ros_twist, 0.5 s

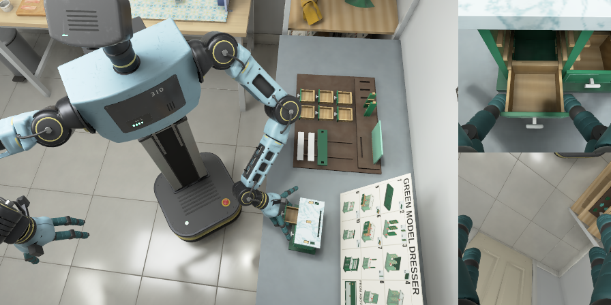R 315 -356 438, 0 0 -100, 0 100 0, 112, tips 19 -66 131, 19 66 131, -19 66 131, -19 -66 131. L 468 274 57, 49 59 -64, 77 -64 0, 112, tips 19 92 115, 19 -92 115, -19 -35 132, -19 35 133. Base. Camera 673 15 1261, -40 13 -91, 46 88 -7

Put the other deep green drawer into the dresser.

right_twist: {linear: {x: 0.000, y: 0.001, z: 0.000}, angular: {x: 0.00, y: 0.00, z: 0.00}}
right_gripper: {position: 0.112}
right_thumb: {thumb_x: 0.000, thumb_y: 0.000, thumb_z: 0.000}
right_index: {index_x: 0.000, index_y: 0.000, index_z: 0.000}
right_middle: {middle_x: 0.000, middle_y: 0.000, middle_z: 0.000}
right_ring: {ring_x: 0.000, ring_y: 0.000, ring_z: 0.000}
left_twist: {linear: {x: 0.008, y: 0.010, z: 0.001}, angular: {x: 0.00, y: 0.00, z: 0.00}}
left_gripper: {position: 0.112}
left_thumb: {thumb_x: 0.000, thumb_y: 0.000, thumb_z: 0.000}
left_index: {index_x: 0.000, index_y: 0.000, index_z: 0.000}
left_middle: {middle_x: 0.000, middle_y: 0.000, middle_z: 0.000}
left_ring: {ring_x: 0.000, ring_y: 0.000, ring_z: 0.000}
cmd_vel: {linear: {x: 0.000, y: 0.000}, angular: {z: 0.000}}
